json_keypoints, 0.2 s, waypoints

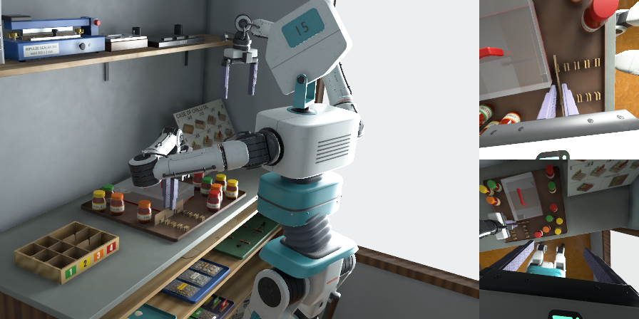R 436 -63 1278, 0 0 -100, 0 -100 0, 128. L 425 247 900, 0 0 -100, -95 -30 0, 16. Base. Camera -920 1262 1679, 67 -67 -33, -69 -72 8
{"right": {"points": [436.0, -63.4, 1397.8, 435.9, 10.6, 1277.8, 436.0, -137.4, 1277.8]}, "left": {"points": [424.5, 246.5, 1020.0, 407.6, 241.3, 899.9, 441.8, 252.3, 900.0]}, "base": [0.0, 0.0, 0.000]}

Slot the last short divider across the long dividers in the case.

{"right": {"points": [435.9, -63.4, 1397.9, 435.8, 10.6, 1277.9, 435.9, -137.4, 1277.9]}, "left": {"points": [424.1, 246.7, 1009.0, 407.5, 241.3, 888.9, 441.8, 252.3, 889.1]}}
